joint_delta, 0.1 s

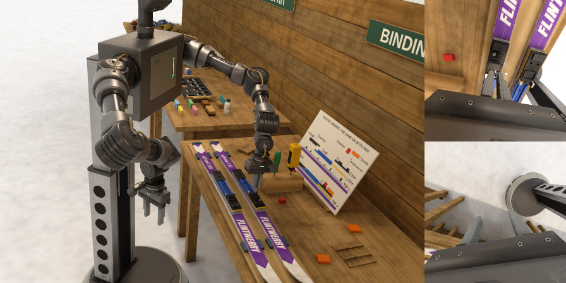R joints 77 56 -122 135 -63 -34 -89, 282 -341 952, 0 0 -100, -95 31 0, 58. L joints 79 2 -110 68 -67 -2 105, 543 59 938, -1 0 -100, -79 -62 1, 8. Torso joints 915. Base. Camera 840 -1385 1836, -30 85 -44, 93 37 8

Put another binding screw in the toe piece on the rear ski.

R501498500501498500504500 L486441490403508519470499 B500500500
